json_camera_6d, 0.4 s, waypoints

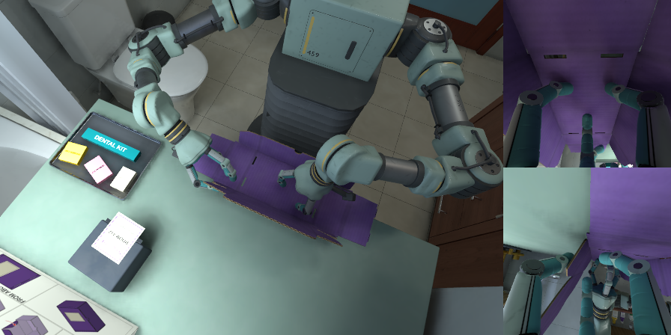R -68 28 748, 65 67 35, 70 -71 6, 44, tips 0 -30 147, 26 15 146, -26 15 147. L 121 61 769, -21 32 92, 6 95 -31, 59, tips 0 39 146, 31 -14 146, -35 -20 147. Base. Camera 745, 4 -40 -92
{"right": {"position": [-0.068, 0.028, 0.748], "rotation": [-0.289, -0.209, 0.934, 0.703, -0.709, 0.059], "gripper": 0.044, "thumb": [0.000, -0.030, 0.147], "index": [0.026, 0.015, 0.146], "middle": [-0.026, 0.015, 0.147]}, "left": {"position": [0.121, 0.061, 0.769], "rotation": [0.976, 0.006, 0.218, 0.064, 0.947, -0.314], "gripper": 0.059, "thumb": [0.000, 0.039, 0.146], "index": [0.031, -0.014, 0.146], "middle": [-0.035, -0.020, 0.147]}, "base": [0.000, 0.000, 0.000]}

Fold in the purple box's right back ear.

{"right": {"position": [-0.009, 0.000, 0.744], "rotation": [-0.122, -0.454, 0.883, 0.873, -0.473, -0.122], "gripper": 0.044, "thumb": [0.000, -0.029, 0.147], "index": [0.026, 0.015, 0.147], "middle": [-0.026, 0.015, 0.147]}, "left": {"position": [0.120, 0.066, 0.776], "rotation": [0.975, 0.011, 0.221, 0.059, 0.951, -0.305], "gripper": 0.071, "thumb": [0.000, 0.049, 0.148], "index": [0.037, -0.020, 0.148], "middle": [-0.035, -0.020, 0.147]}, "base": [0.000, 0.000, 0.000]}
